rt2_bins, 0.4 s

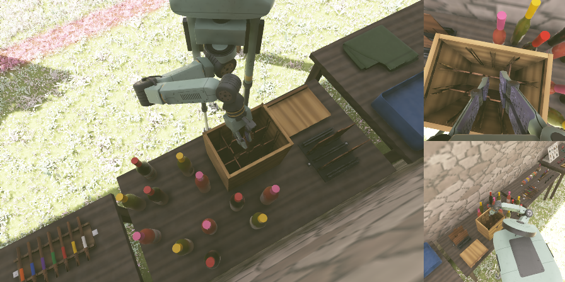R 605 132 1039, 29 29 -91, 70 -71 0, 21. Base. Camera 960 98 1860, -38 -10 -92, -12 99 -6

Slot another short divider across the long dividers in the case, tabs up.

0 107 195 129 126 127 185 210 128 128 128
